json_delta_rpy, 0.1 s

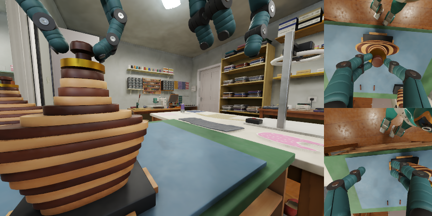R 332 -90 1106, 0 1 -100, -45 89 1, 58, tips 0 -38 145, 12 37 146, -12 37 147. L 344 107 1103, 0 1 -100, -51 86 0, 26, tips 0 22 145, 12 -21 147, -12 -21 147. Base. Head 0 5. Camera 195 0 1032, 100 0 -9, 0 -100 0

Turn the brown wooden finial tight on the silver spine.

{"left": {"rotation": {"roll": 0.0, "pitch": 0.0, "yaw": 2.0}, "grip": 0.22}}
